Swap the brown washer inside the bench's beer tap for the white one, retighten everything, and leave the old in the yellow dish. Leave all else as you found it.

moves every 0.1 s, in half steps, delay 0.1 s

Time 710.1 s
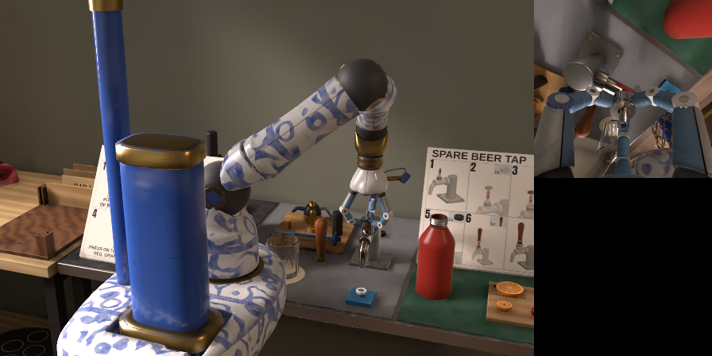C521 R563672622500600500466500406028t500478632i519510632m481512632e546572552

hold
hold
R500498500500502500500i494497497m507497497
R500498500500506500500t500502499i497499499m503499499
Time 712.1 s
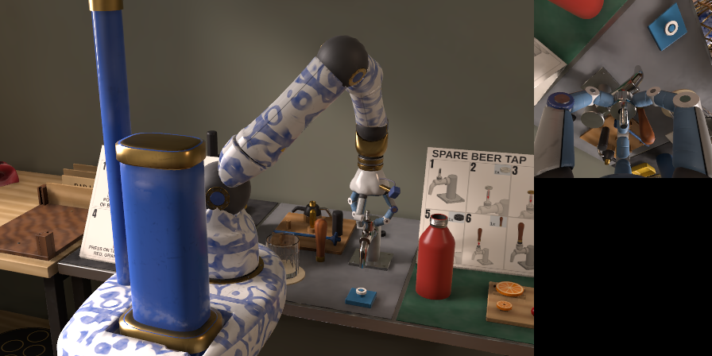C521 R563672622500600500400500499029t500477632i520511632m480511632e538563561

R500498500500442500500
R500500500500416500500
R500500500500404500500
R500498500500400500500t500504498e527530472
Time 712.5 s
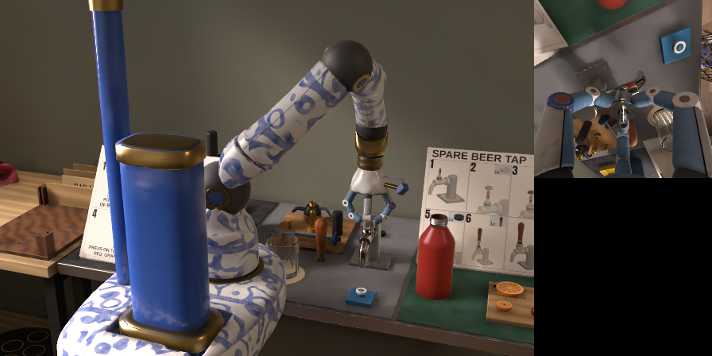C521 R563672622500600500412500453028t500478631i519511631m481511632e541566557

R500498500500398500500
R500500500500406500500
R500500500500440500500
hold
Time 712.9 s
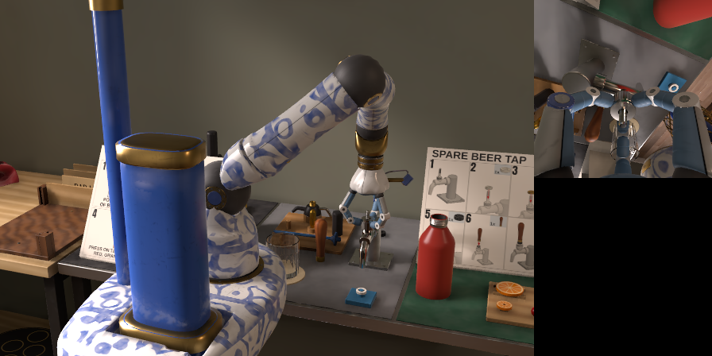C521 R563672622500600500461500408028t500478632i519511631m481511632e546572552

hold
hold
R500496500
R500492500m507495496
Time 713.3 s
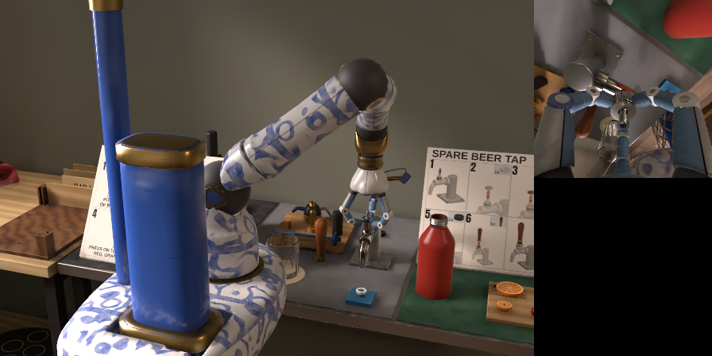C521 R563672622500600500465500406028t500478632i519511631m481511632e546572552

R500490500
R500488500
R500488500
R500488500
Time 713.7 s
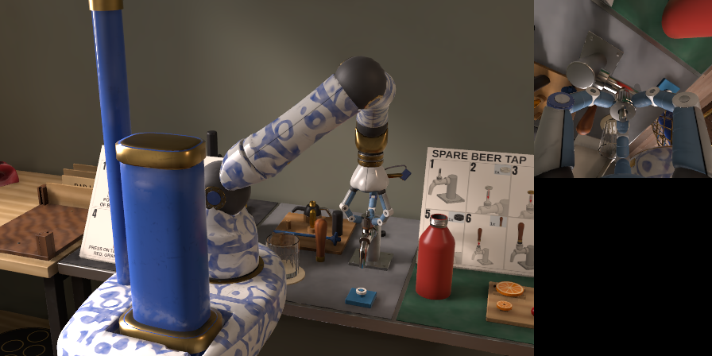C521 R563670622500600500465500406028t500478632i519511631m481511632e545571552

R500488500
R500488500
R500488500
R500488500
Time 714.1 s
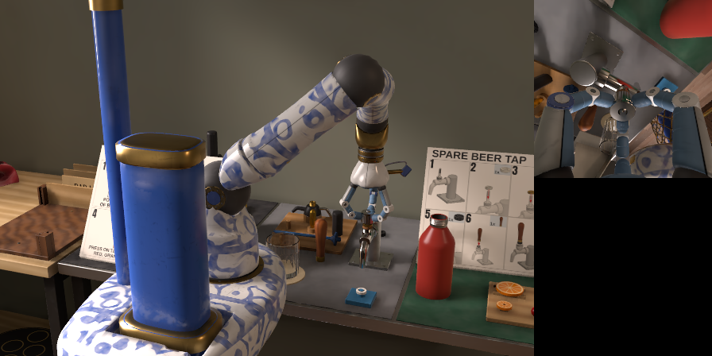C521 R563667622500600500465500406028t500478632i519510631m481511632e544570552

R500488500
R500488500
R498488500
R498488500
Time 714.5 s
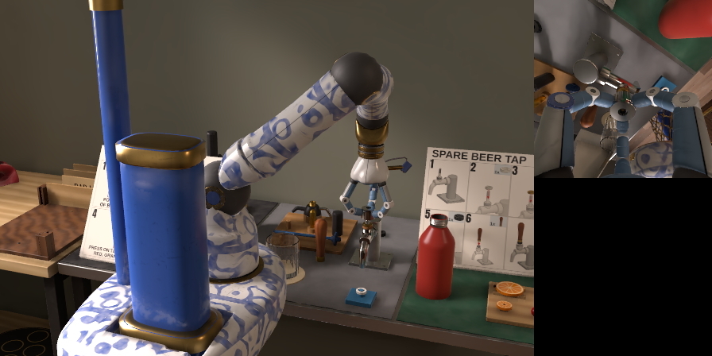C521 R563665622500600500465500406028t500478632i519510631m481511632e543569551

R500488500e501504492
R500488500e506510491
R500490500e508510489
R500488500e508508491
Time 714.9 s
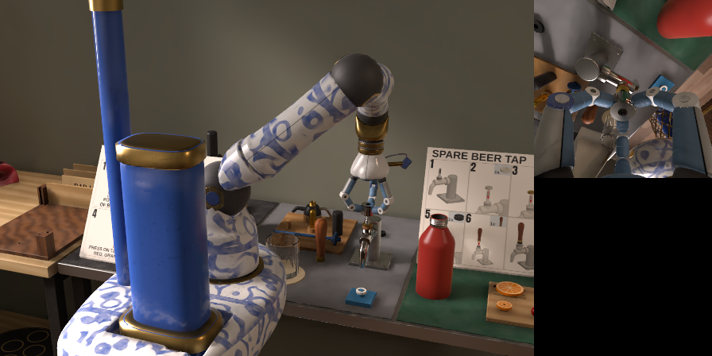C521 R563663622500600500465500406028t500478632i519510631m481511632e543569550

R500488500e505506493
R500488500e501502496
R500490500e496498497
R500488500
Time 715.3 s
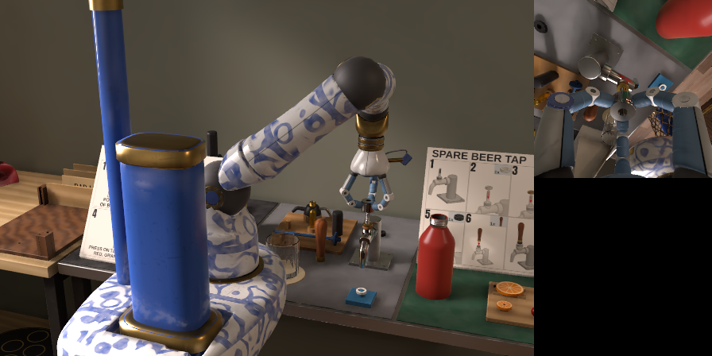C521 R563660622500600500465500406028t500478632i519510631m481511632e544570548

R500490500
hold
hold
hold
R504488511500510500500
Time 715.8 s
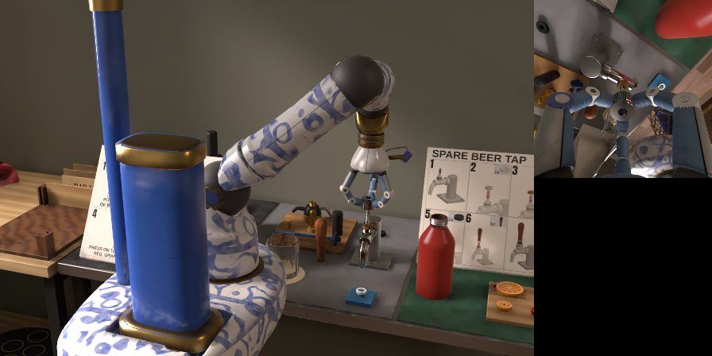C521 R563659622500600500465500406028t500478632i519510631m481511632e544570548

R510478524500524500500
R518478548500546500500
R525484565500564500500
R529490578500580500500
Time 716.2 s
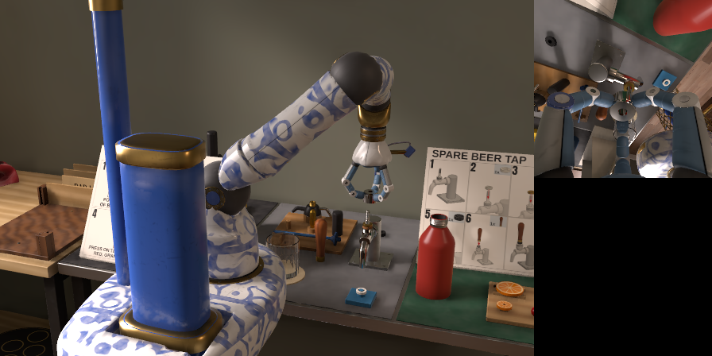C521 R565656627500600500449500414028t500478632i519510631m481511632e543569553

R531496580500588500500
R530502576500592498500
R530508574500594498500e505522576
R527518568500592498500e506528570
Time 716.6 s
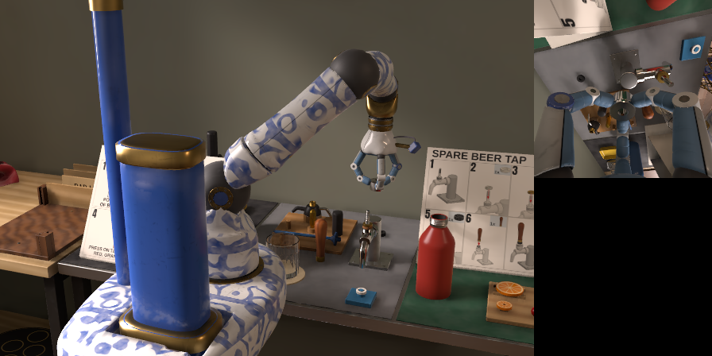C521 R572655645499600500405499468028t500478632i519510631m481510632e545572574

R524532563500594498500e505530568
R519546552500594498500
R517556543500594498500
R514566535500592498500
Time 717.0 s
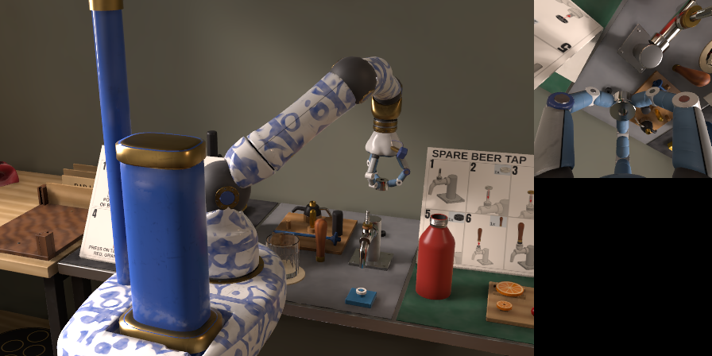C521 R577661657499600500404499527028t500478632i519510631m481510632e546577585

R511572528500594498500
R508578522500592498500
R506584515500592498500
R504586511500588498500e505540531
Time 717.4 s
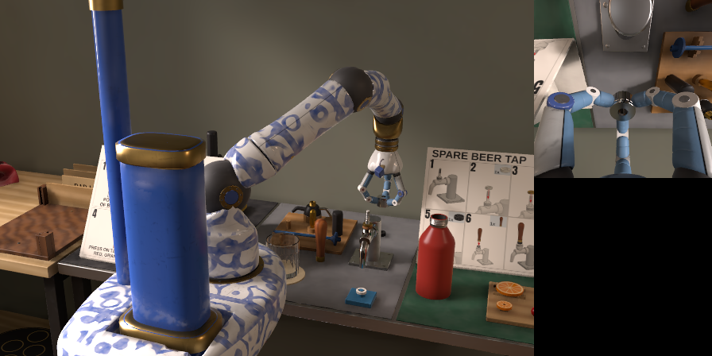C521 R579676663499600500442500581028t500478632i519510631m481510632e546584595

R501586506500580498500
R500576502500556498500
R500562500500532500500
R500544500
